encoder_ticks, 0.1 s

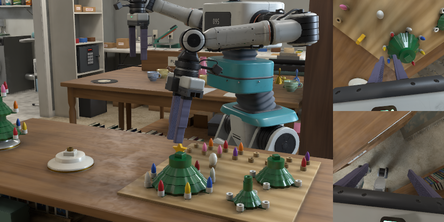R joints 114 44 -93 109 -69 97 -114, 404 -176 1032, 0 0 -100, 0 -100 0, 128. L joints 94 70 -99 87 -92 75 21, 516 459 877, 19 1 -98, -5 100 0, 28. Torso joints 327. Base. Camera 955 1465 1203, -37 -90 -23, -92 38 0
3347,2545,986,3290,1263,3149,755,128,3118,2839,920,3037,997,2898,2288,28,327,0,0,2048

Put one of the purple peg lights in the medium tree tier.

3347,2545,986,3291,1263,3149,755,128,3116,2903,920,3176,977,2936,2454,28,327,0,0,2048
